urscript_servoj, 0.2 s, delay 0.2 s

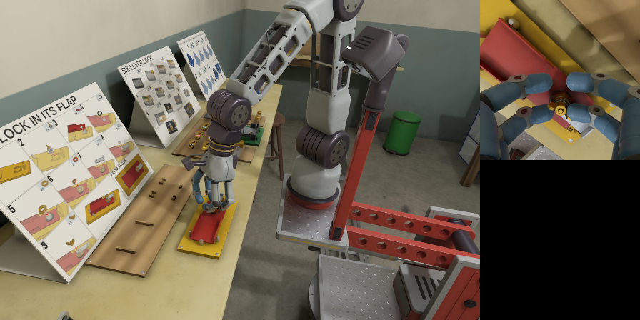R joints -49 6 129 -1 35 96, 598 319 38, 12 13 -98, 69 -72 -1, 13, tips 18 -14 131, 18 14 131, -18 15 131, -18 -15 131. Torso joints 245. Base. Camera 440 942 539, 12 -86 -49, -98 -19 8
servoj([-0.8572, 0.1096, 2.2456, -0.0146, 0.6121, 1.6739])
rq_move(230)
set_thumb([0.018, -0.014, 0.131])
set_index([0.018, 0.014, 0.131])
set_middle([-0.018, 0.015, 0.131])
set_ring([-0.018, -0.015, 0.131])
set_torso([0.245])
set_base([0.000, 0.000, 0.0000])

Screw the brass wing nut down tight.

servoj([-0.8760, 0.1124, 2.2420, -0.0960, 0.6245, 1.9703])
set_middle([-0.018, 0.013, 0.130])
set_ring([-0.018, -0.012, 0.130])
